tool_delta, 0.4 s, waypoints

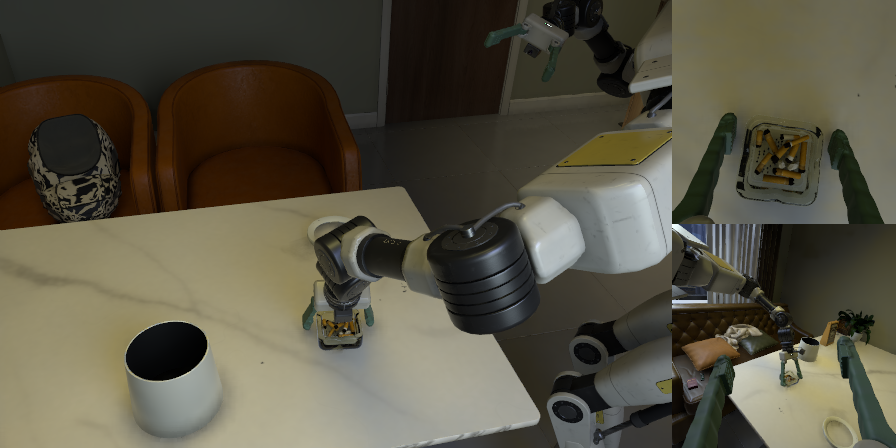R 380 399 1188, -57 7 -82, -78 -34 52, 124. L 7 825 857, -4 88 47, 100 0 8, 112. Camera 1608, 0 57 82, 100 0 0

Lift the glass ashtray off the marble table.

R500500500 L500500500500499500460
